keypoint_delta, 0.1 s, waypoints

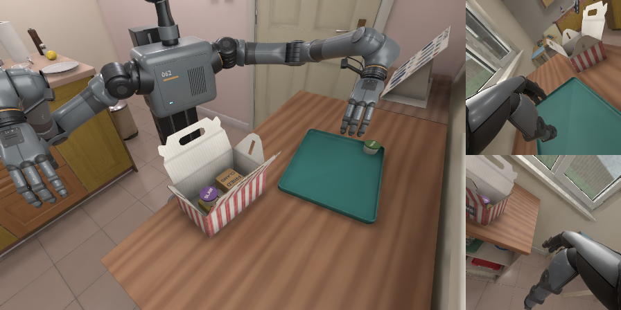R -434 356 354, 0 100 0, 57 0 -82, 96, tips 17 -13 122, 29 106 123, 6 107 125, -18 107 121. L 330 378 558, -9 98 -15, 50 17 85, 59, tips 17 -9 123, 27 -84 125, 6 -84 125, -16 -85 121. Base. Camera 539, -3 65 76, 100 5 0

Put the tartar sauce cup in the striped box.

R500500500 L568530527501501503499500494t500500500i500499500m500500500r500500500 B500500500
